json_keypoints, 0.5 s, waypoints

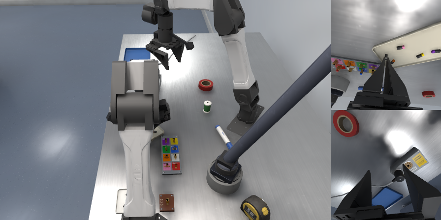R 398 -294 116, 0 0 -100, 5 100 0, 75. L 290 2 29, -20 -16 -97, 63 -77 0, 5. Camera -146 482 687, 45 -60 -66, -80 -60 0
{"right": {"points": [397.1, -295.0, 235.6, 395.1, -341.9, 115.4, 400.0, -247.0, 115.8]}, "left": {"points": [314.2, 21.4, 144.6, 298.0, -7.9, 28.6, 282.4, 11.3, 28.6]}}

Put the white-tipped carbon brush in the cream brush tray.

{"right": {"points": [397.1, -294.8, 235.5, 395.1, -341.8, 115.3, 399.9, -246.9, 115.7]}, "left": {"points": [314.3, 21.3, 144.6, 302.1, -12.9, 28.6, 278.3, 16.3, 28.7]}}
